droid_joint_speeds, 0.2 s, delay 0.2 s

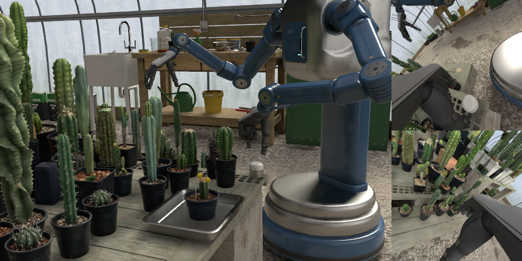R joints 7 45 24 108 50 -88 -3, 630 -625 798, 0 0 -100, 100 0 0, 136, tips 21 -15 175, 30 148 177, 6 149 178, -18 150 173, -40 147 146. L joints 40 57 -77 126 62 -47 -25, 441 117 592, 7 1 -100, -4 100 1, 66, tips 21 -6 176, 21 -126 178, 9 -62 104, -14 -58 91, -31 -57 82. Torso joints 234. Camera 1329 1724 1101, -35 -91 -23, -93 36 -3

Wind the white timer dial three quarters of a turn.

[0.00, 0.00, 0.00, 0.00, 0.00, 0.00, 0.00, 0.00, 0.000, 0.000, 0.000, 0.000, 0.000, 0.000, 0.000, 0.000, 0.000, 0.000, 0.000, 0.000, 0.000, 0.000, 0.000, -0.05, 0.02, 0.14, 0.21, -0.32, -0.19, 0.55, 0.51, 0.000, 0.000, 0.000, 0.000, 0.000, 0.000, 0.000, 0.000, 0.000, 0.000, 0.005, 0.006, -0.002, 0.004, 0.006, 0.000]
